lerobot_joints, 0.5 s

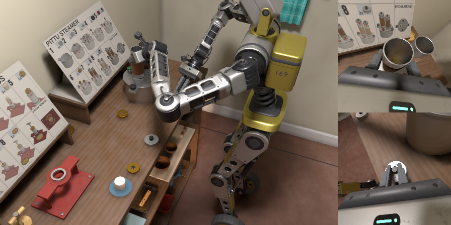R joints 75 40 -113 116 -145 21 35, 376 8 32, 24 71 -66, 95 -32 0, 16. L joints 71 48 -68 113 -130 58 39, 550 107 228, 70 -39 -60, -49 -87 0, 58. Torso joints 457. Base. Camera -80 1208 1051, 29 -68 -68, -92 -40 1
{"right_j1.pos": 75.2, "right_j2.pos": 39.7, "right_j3.pos": -113.4, "right_j4.pos": 115.9, "right_j5.pos": -144.7, "right_j6.pos": 21.1, "right_j7.pos": 35.0, "right_grip.pos": 15, "left_j1.pos": 70.9, "left_j2.pos": 47.5, "left_j3.pos": -68.0, "left_j4.pos": 113.0, "left_j5.pos": -129.7, "left_j6.pos": 57.8, "left_j7.pos": 39.0, "left_grip.pos": 53, "t1.pos": 457.2, "forward.pos": 0.0, "left.pos": 0.0, "turn_left.pos": 0.0}

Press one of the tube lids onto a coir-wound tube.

{"right_j1.pos": 75.2, "right_j2.pos": 39.7, "right_j3.pos": -113.5, "right_j4.pos": 116.0, "right_j5.pos": -144.7, "right_j6.pos": 21.2, "right_j7.pos": 35.0, "right_grip.pos": 0, "left_j1.pos": 68.3, "left_j2.pos": 47.7, "left_j3.pos": -68.7, "left_j4.pos": 113.1, "left_j5.pos": -132.5, "left_j6.pos": 56.0, "left_j7.pos": 39.7, "left_grip.pos": 43, "t1.pos": 457.2, "forward.pos": 0.0, "left.pos": 0.0, "turn_left.pos": 0.0}
